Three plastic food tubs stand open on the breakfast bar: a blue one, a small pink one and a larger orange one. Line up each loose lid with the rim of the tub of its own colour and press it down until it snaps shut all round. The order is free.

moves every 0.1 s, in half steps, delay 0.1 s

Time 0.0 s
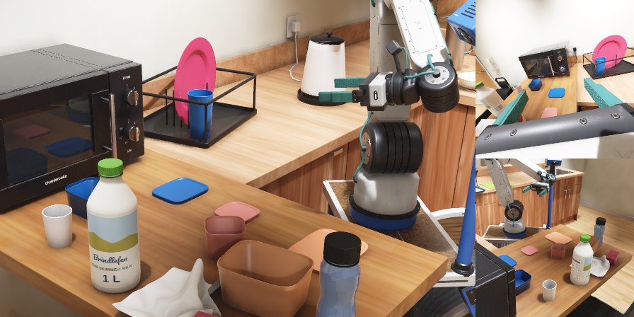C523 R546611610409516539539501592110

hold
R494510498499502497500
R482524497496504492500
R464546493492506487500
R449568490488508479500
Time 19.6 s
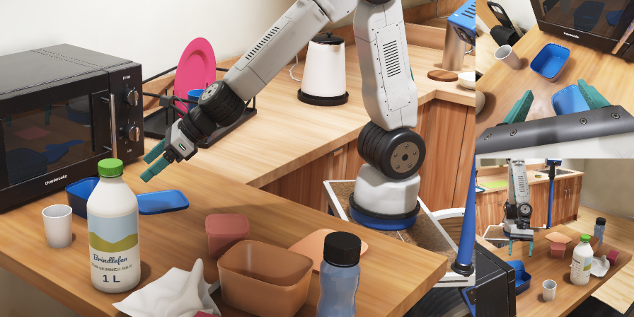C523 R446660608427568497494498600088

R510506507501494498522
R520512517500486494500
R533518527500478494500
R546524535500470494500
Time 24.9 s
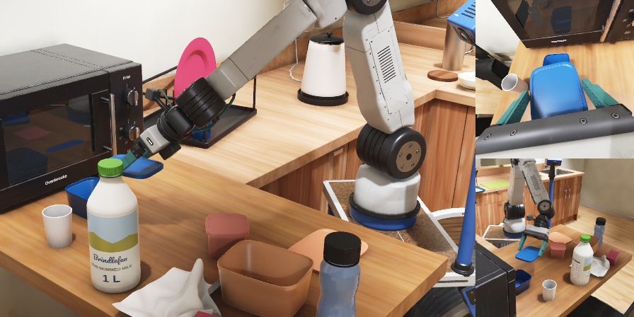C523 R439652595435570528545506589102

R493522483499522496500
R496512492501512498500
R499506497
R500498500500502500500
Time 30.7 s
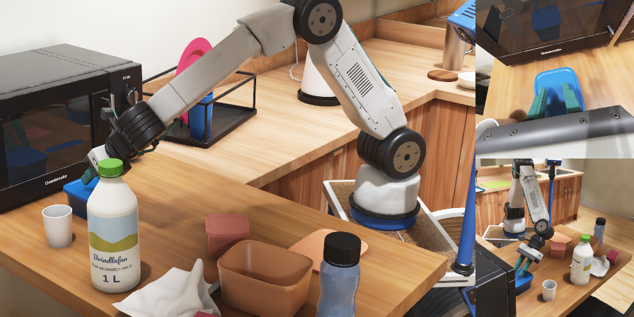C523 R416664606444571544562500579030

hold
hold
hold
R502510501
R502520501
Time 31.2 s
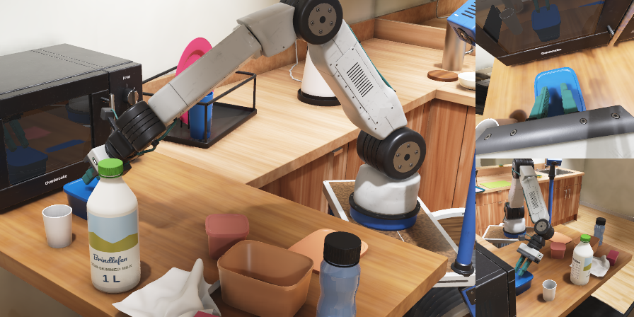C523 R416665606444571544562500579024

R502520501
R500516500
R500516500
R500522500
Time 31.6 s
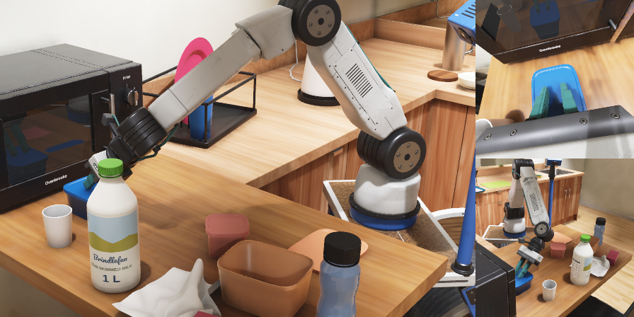C523 R417668606444570544562500579024

R500528500
R499532502
R499534504
R501532504
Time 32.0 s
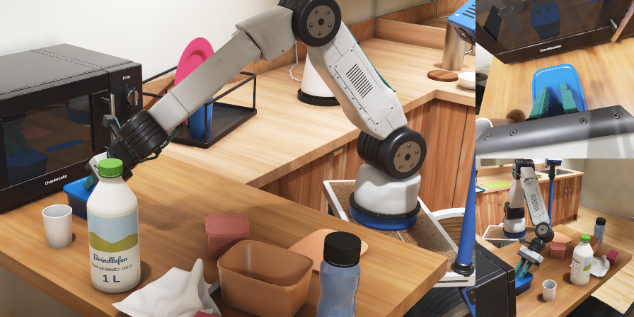C523 R417668605443569544562501579024

hold
hold
R499512504
R499488504499498496540
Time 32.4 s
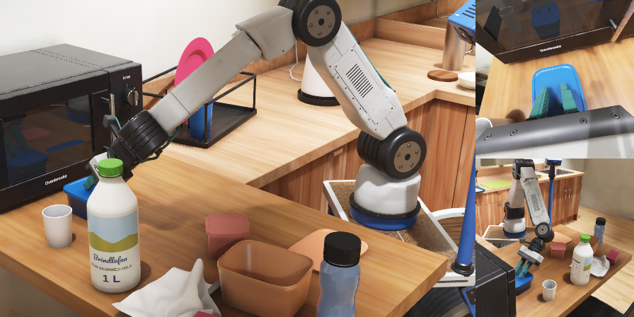C523 R417668605443569544562500579024

R500450508504494499540
R503414511513488504540
R504412514529478509540
R505424516540468514540
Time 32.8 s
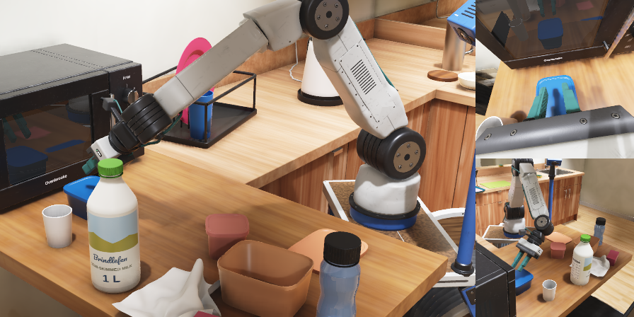C523 R417656607439565545556495583044

R508432509543462516540
R509434497543460516500
R512440483545460516500
R515442473543460516500
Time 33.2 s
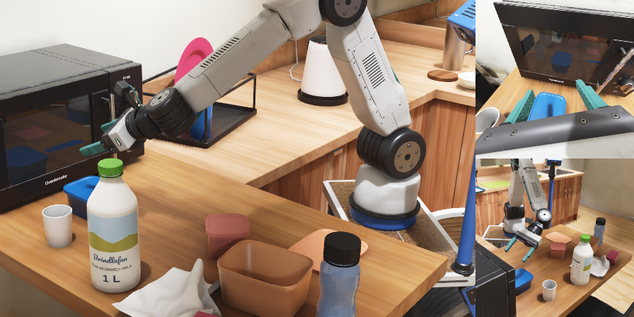C523 R419641608420542542532471590096

R516446461541458515500
R519448452541458515500
R524454443541456515500
R531458434541456515500
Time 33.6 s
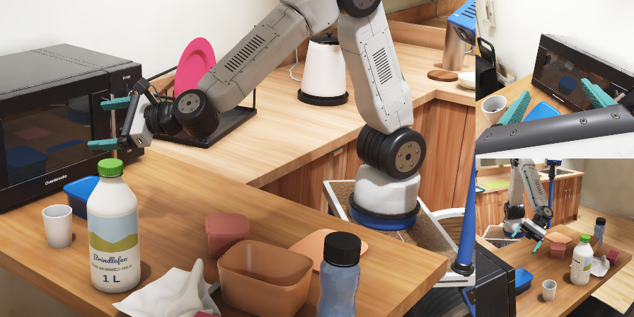C523 R423629599405521524509445583099

R537464428540456514500
R543470423540454514500
R550474421537454516500
R555480417537454516500
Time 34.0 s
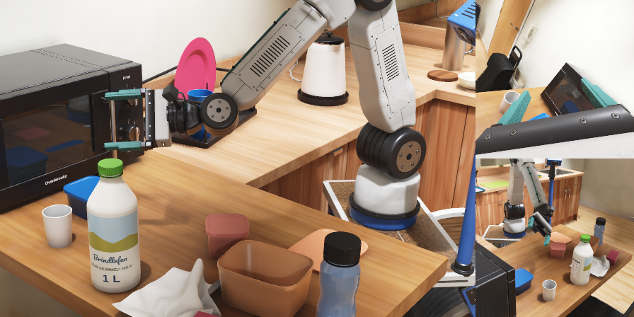C523 R431622583400507495492422562099

R562486415537454516500
R569494415537454516500
R577500415539452516500
R582506417539452516500
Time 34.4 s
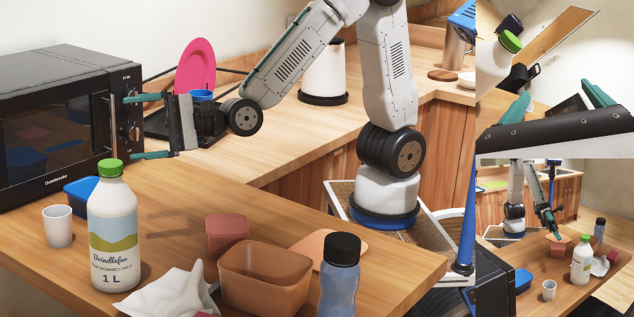C523 R446620564407501462485407533099

R588510420536454518500
R593516424536454518500
R597522430536452518500
R600526435536452518500
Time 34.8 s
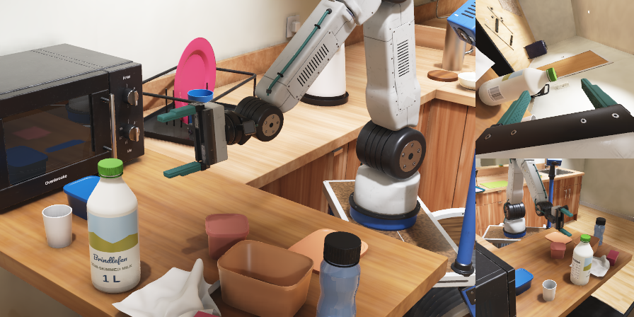C523 R466623547425505434492400501099

R602530442536454520500
R604534449535454521500
R604536457535452521500
R603540465535452521500
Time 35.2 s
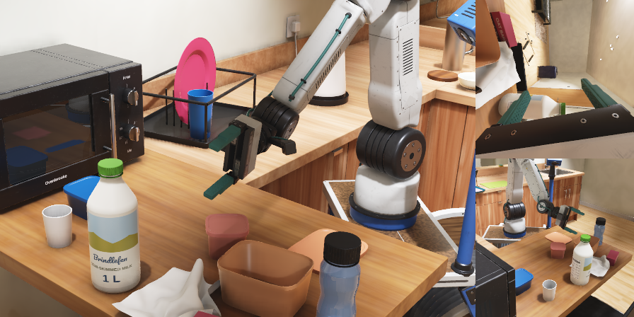C523 R489630535451516415513404475099

R601544473535454523500
R598544480533454523500
R596546488533454523500
R592548495532454525500
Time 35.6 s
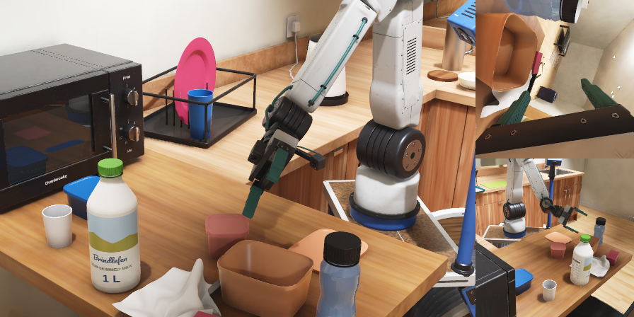C523 R511639530477533408540418460099

R585546501531454528500
R577546507531454528500
R571546514531454528500
R564546518530454530500
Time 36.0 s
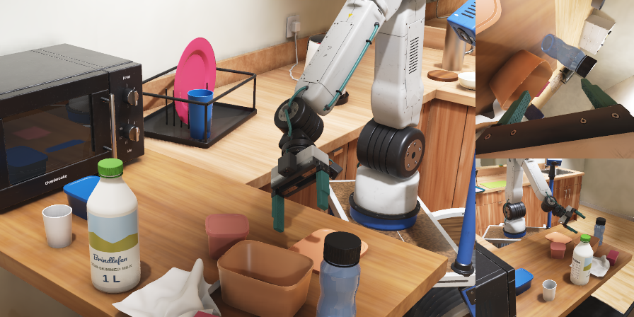C523 R529650531499552415570439462099

R557542520528456532500
R549542524528456532500
R542538526525456533500
R532534525525456535500
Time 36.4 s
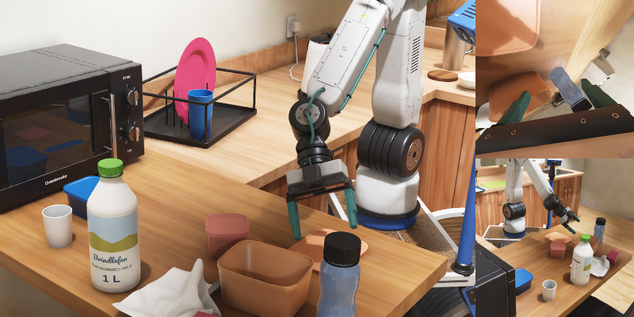C523 R541659536510570429592466480099

R524530524525456535500
R516526524523456534500
R509518518518464529500
R503512511512476521500
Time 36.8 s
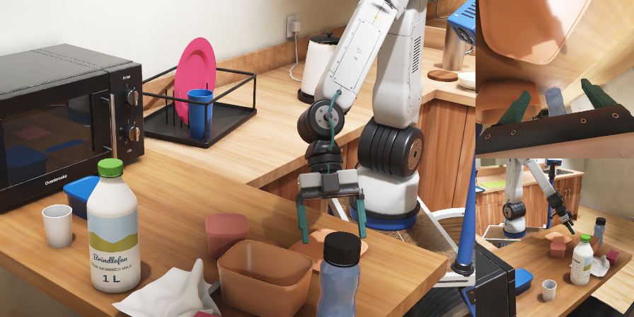C523 R546665541511583446599493508099

R500506506507486513500
R501502504503494505500
R501500503502498501500
hold
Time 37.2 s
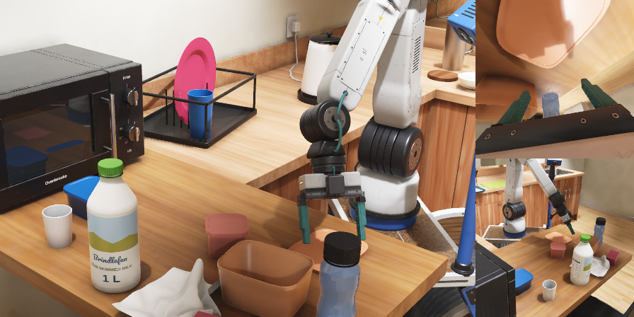C523 R546667542509587451599500517099

R501500498500500500500
hold
R500500500
hold
R500504500
R499522502
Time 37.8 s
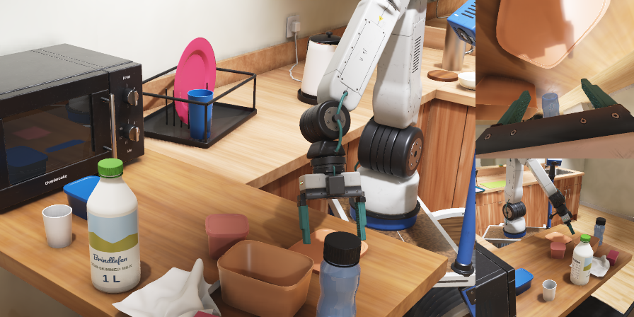C523 R546667542509587451599500517099

R501542504
R501560504
R500566506
R499554510
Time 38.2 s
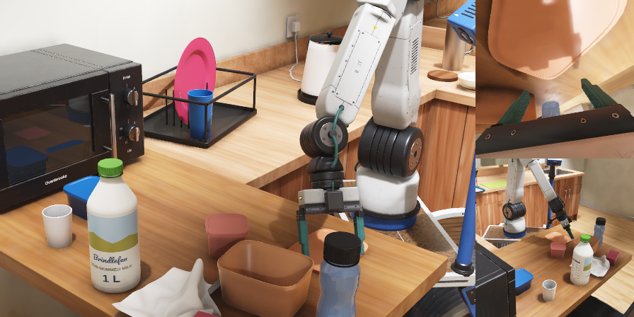C523 R546677543509587451599500517099

R495532517
R485514529500502500500
R474504542500504500500
R467500553500506500500
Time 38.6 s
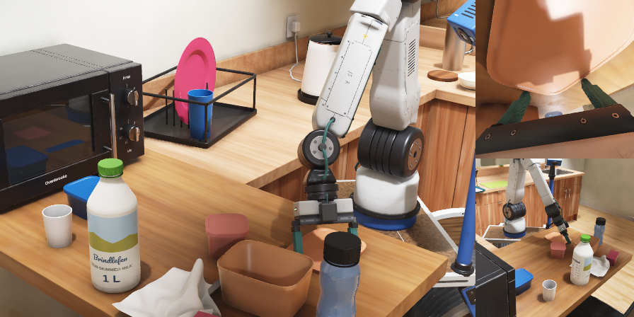C523 R543683548508587451599500516099

R461500557500506500500
R459500558500508500500
R459500558502508501500
R461500557501508503500
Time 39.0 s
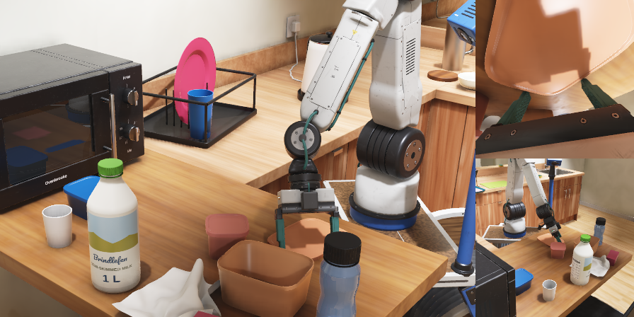C523 R535683560506586450599499511099

R461500559499508502500
R463500560500508500500
R463500560502506501500
R465500560502506501500
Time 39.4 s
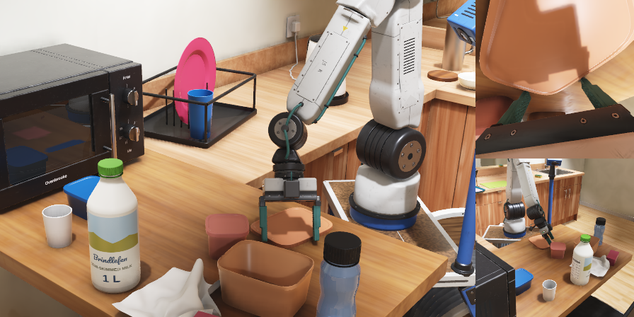C523 R526683573503586450600500505099

R466502561500508500500
R466502563500508500500
R466500563502508501500
R468500563502508501500
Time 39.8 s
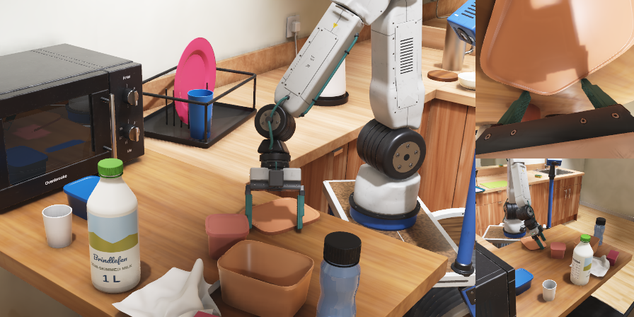C523 R519683587500586449600500500099

R468500563502508501500
R470500564500508500500
R473500561500506500500
R476500551502506501500
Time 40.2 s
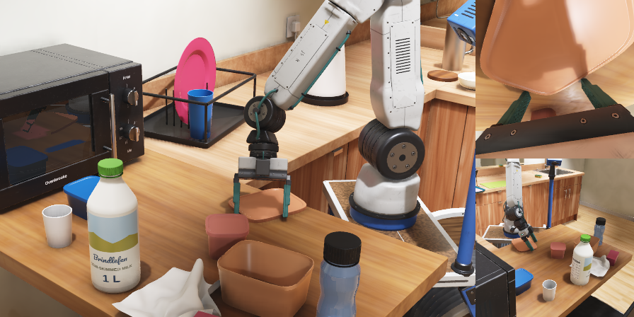C523 R512683601497586449600500494099

R482502538
R488502524
R495500511500502500500
hold
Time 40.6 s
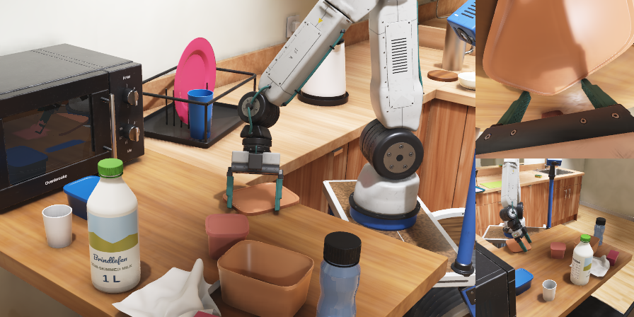C523 R508683608496587450600500492099

hold
hold
R499484496
R500464494501502498496
R505442510497510489500
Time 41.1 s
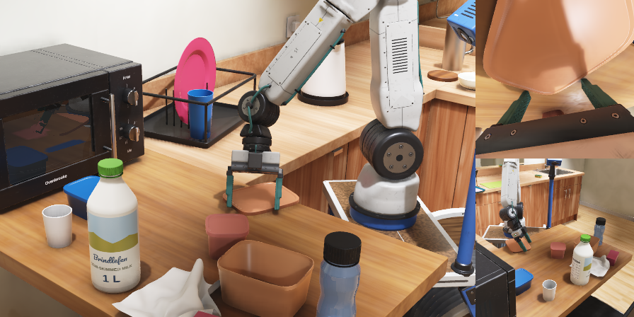C523 R508682608496587450600500491099

R509432532494520479488
R511448552491530468500
R516472564490536459480
R516484570490540457500
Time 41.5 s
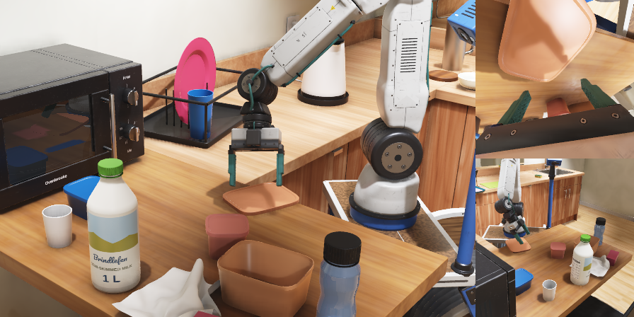C523 R510669614501585447596485477087

R518484570490542457491
R518486570489542455500
R516486570489540455492
R514486569488540457500
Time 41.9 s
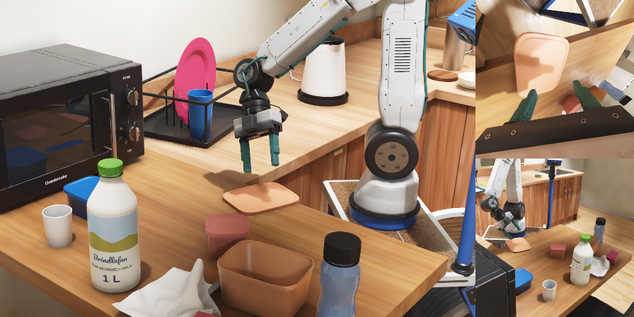C523 R514666630510578439575453453070

R514486569488542457492
R514490569489542455500
R514500563488540457495
R513526546490532464500
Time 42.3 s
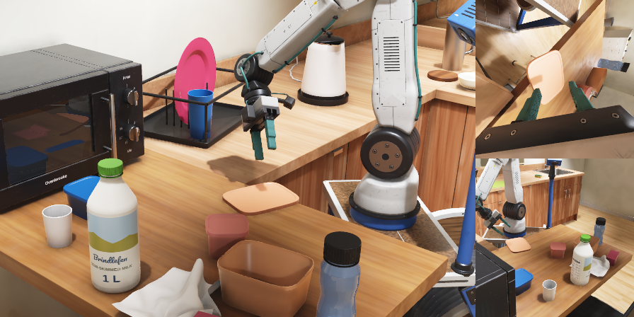C523 R517662645513568428537429440054

R511552526494524473500
R506554508497514484500
R503542497
R502524494
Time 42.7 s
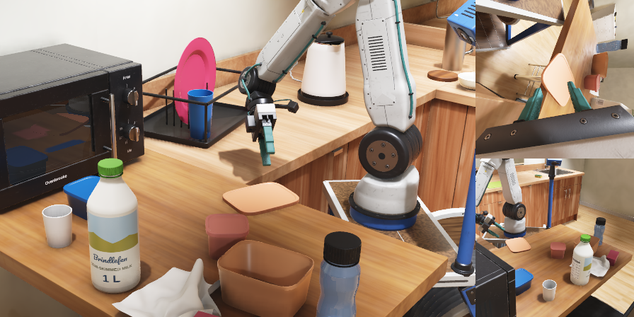C523 R519671652513561422510421440049

R501510496
R501502498
hold
hold
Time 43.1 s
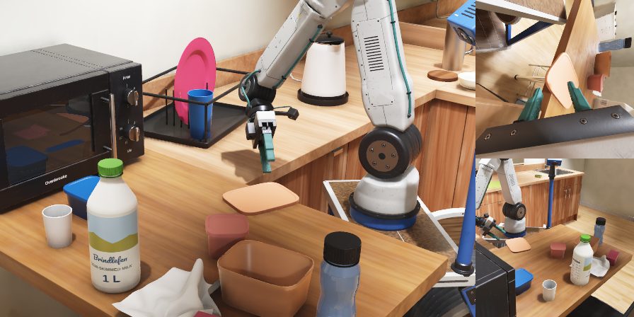C523 R519674651513561422510421439049

R501518490
R505534478
R505538470
R506536466
R506532466
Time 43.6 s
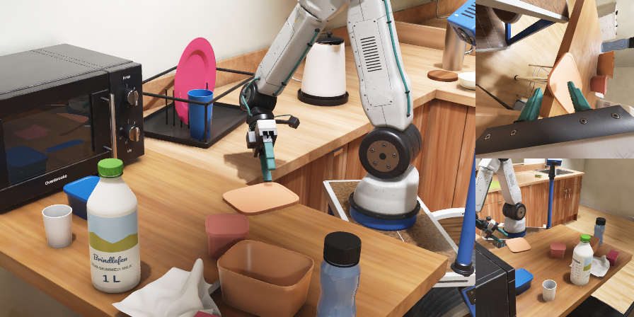C523 R520680647513561422510421439049

R505524470
R503512482
hold
hold
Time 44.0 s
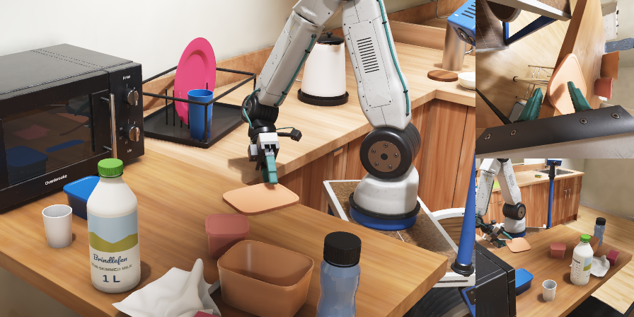C523 R521685641513561422510421439049

R500500500500500500496
hold
hold
hold
R500500500500500500496
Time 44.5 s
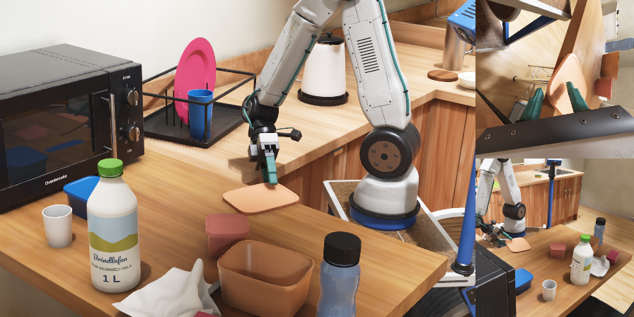C523 R521685641513561422510421439045

hold
R500500500500500500496
hold
R500498500500500500496
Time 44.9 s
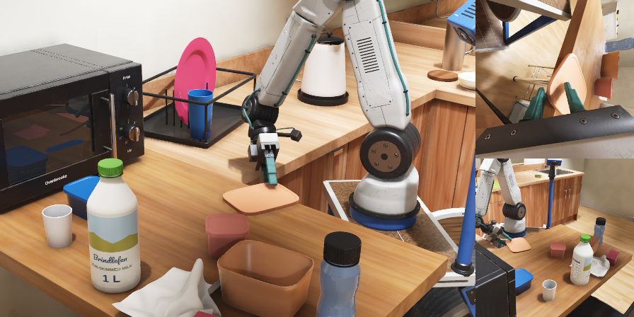C523 R521685641513561422510421439037

hold
R500500500500500500496
hold
R500500500500500500496
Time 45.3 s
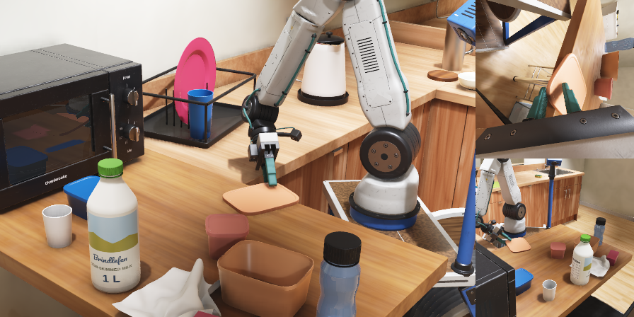C523 R521685641513561422510421439029

hold
R500500500500500500496
hold
hold
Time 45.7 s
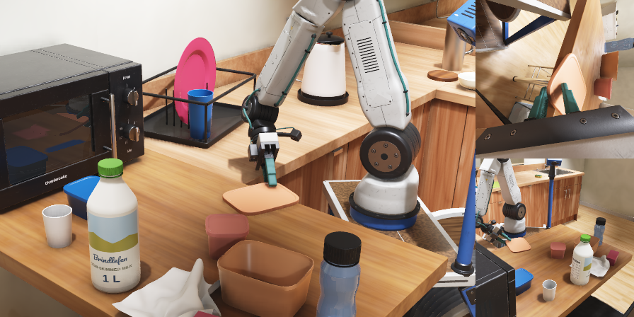C523 R521685641513561422510421440026

R500502500502500501506
hold
hold
R501484498494500498500
R500466494482500497500
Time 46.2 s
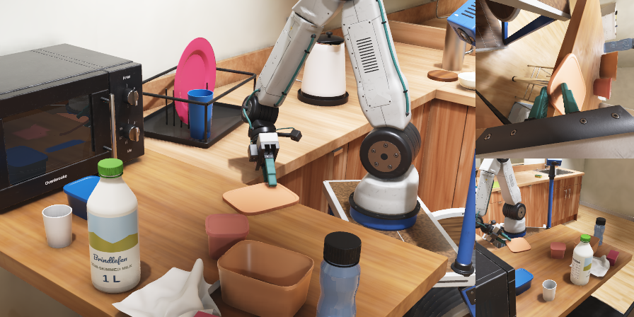C523 R521685641513560421510420441025

R500454492474500496506
R500444492470500495506
R503434490466500494506
R503444490472500495506
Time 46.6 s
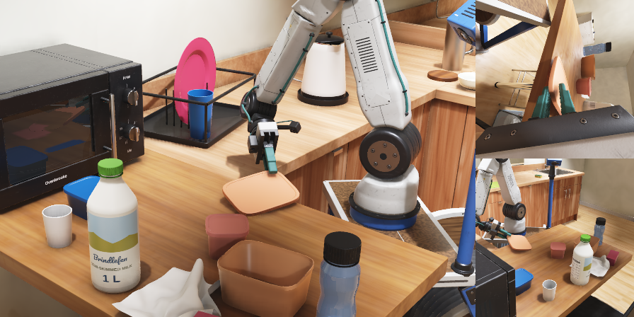C523 R521674639515543411507410457016

R499474496486500498506
R500494500496500499506
R500500500500500500506
R500500500500500500506
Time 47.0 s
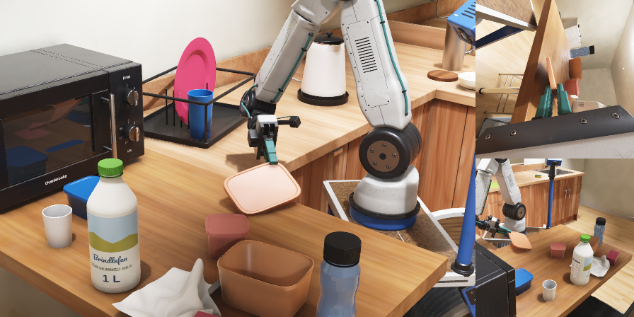C523 R521668638515534407506406466010

hold
R500498500
R501482496496500501500
R502462494488500498500
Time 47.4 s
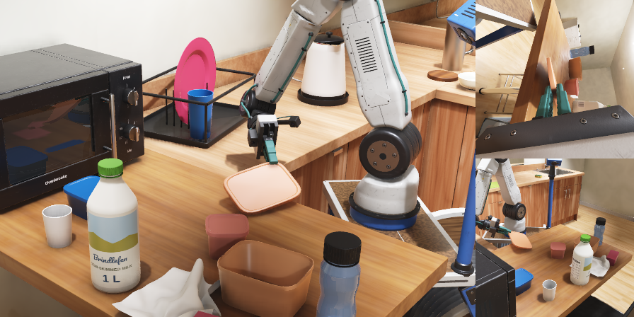C523 R521668638515534407506406466009

R500436485480502496500
R498414474476504497500
R494406458478506497500
R489410446482508498500
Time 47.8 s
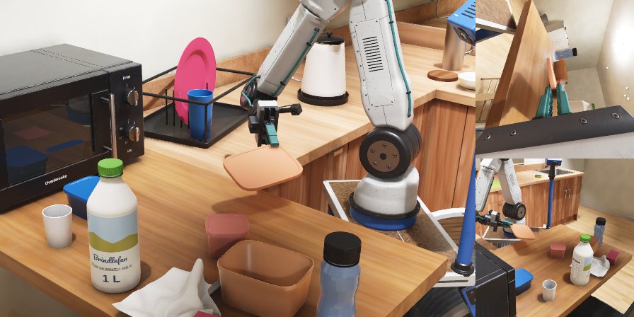C523 R521653634514520403503402480009

R485418433490512499500
R484428424496516499500
R484434417498518499500
R482436415497518501500
